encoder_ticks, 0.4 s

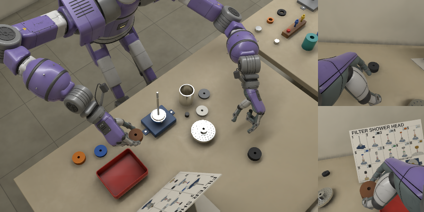R joints 7 115 16 112 99 -18 64, 564 -263 160, 17 62 -76, 96 -27 0, 25, tips 15 18 124, 15 74 125, 6 44 67, -10 41 60. L joints 91 35 -50 79 58 -50 57, 706 115 56, 13 -63 -76, -98 -20 0, 35, tips 16 -12 125, 15 -81 125, 6 -43 74, -10 -40 66. Torso joints 312. Base. Camera 1044 -469 1142, -45 29 -84, 57 82 -2
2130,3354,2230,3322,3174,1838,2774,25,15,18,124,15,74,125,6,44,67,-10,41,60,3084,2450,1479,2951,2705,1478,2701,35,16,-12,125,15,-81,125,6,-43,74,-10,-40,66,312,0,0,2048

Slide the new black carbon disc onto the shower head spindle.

2035,3307,2296,3357,2672,1732,3318,11,15,25,123,15,67,125,6,44,67,-10,41,60,3127,2373,1471,2841,2593,1478,2799,35,15,-12,125,15,-81,125,6,-43,74,-10,-40,66,313,0,0,2048
